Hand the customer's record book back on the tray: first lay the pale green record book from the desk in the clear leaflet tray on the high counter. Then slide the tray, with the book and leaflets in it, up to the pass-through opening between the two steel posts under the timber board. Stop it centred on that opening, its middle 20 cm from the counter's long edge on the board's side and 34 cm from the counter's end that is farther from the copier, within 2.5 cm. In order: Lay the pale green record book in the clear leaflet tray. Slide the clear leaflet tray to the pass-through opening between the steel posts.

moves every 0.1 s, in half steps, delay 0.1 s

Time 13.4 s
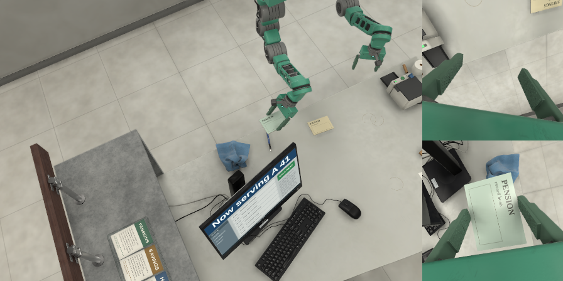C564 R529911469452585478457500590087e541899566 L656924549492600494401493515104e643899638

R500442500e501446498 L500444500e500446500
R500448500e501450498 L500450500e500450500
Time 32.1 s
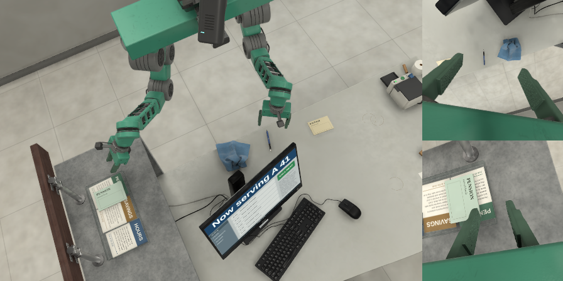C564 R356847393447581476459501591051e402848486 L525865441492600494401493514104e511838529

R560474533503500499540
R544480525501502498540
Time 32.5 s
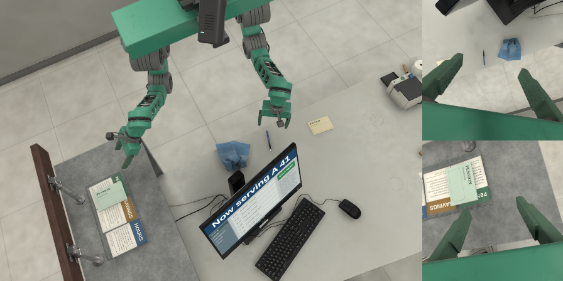C564 R367842399447581476459500591087e402845492 L525865441492600494401493514104e511838529

hold
hold
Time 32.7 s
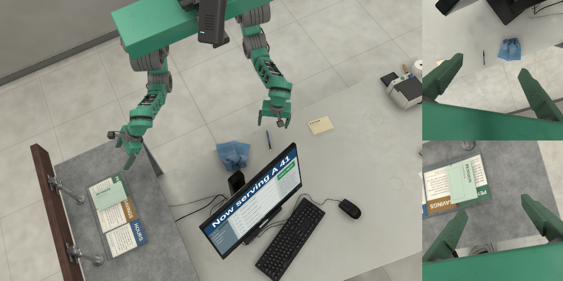C564 R368842400447581476460500591104e402845492 L525865440492600494401493514104e511838529

hold
hold
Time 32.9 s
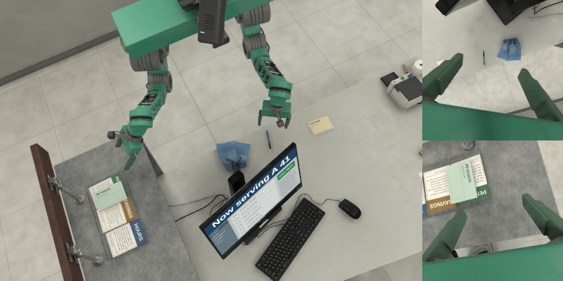C564 R368842400447581476460500591104e402845492 L525865441492600494401493514104e511839529

hold
hold
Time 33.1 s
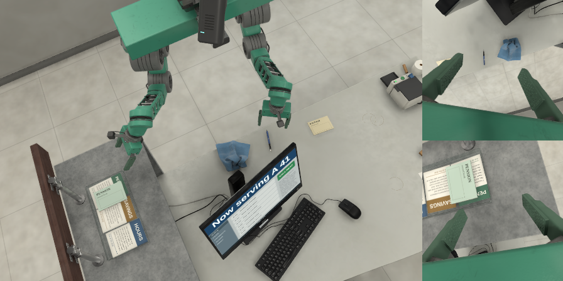C564 R368842400447581476460500591104e402844492 L525865441492600494401493514104e511839529

hold
hold
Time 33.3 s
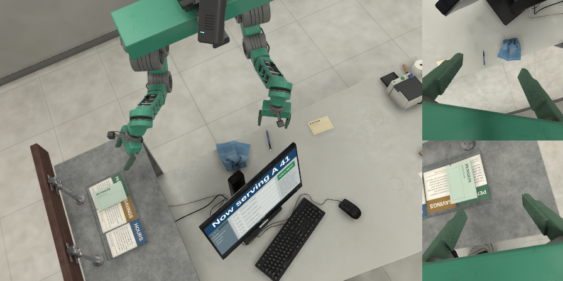C564 R368842400447581476460500591104e402844492 L525865441492600494401493514104e511839529

hold
hold
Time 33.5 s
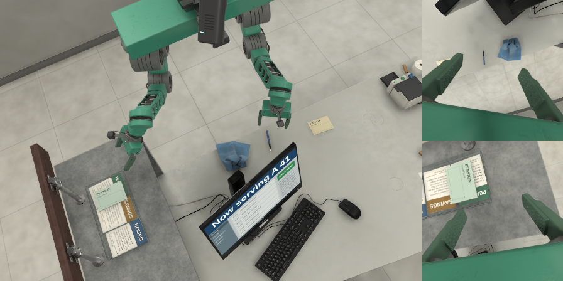C564 R368842400447581476460500591104e402844492 L525865441492600494401493514104e511839529

done
